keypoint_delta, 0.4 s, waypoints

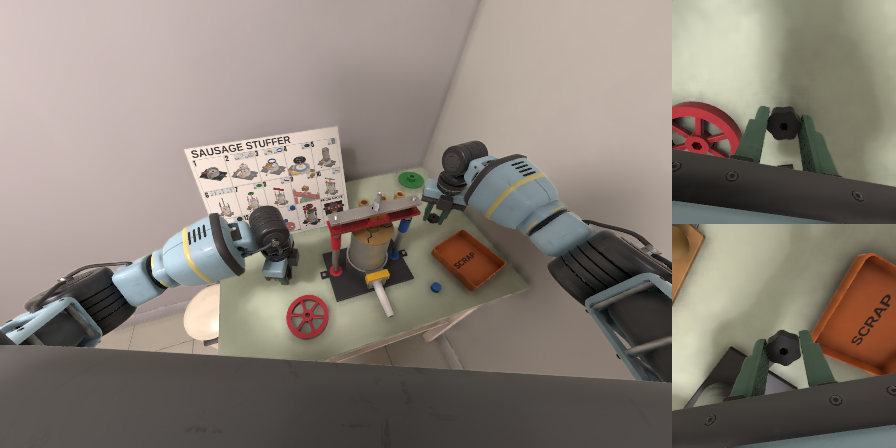R 293 509 444, -1 100 0, 94 1 -35, 32. L -139 572 290, 0 100 0, 7 0 100, 32. Base. Camera 615, 0 77 64, 100 0 0

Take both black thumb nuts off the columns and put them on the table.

R499568499530499492470499513 L500532501498500468502500530 B500500500
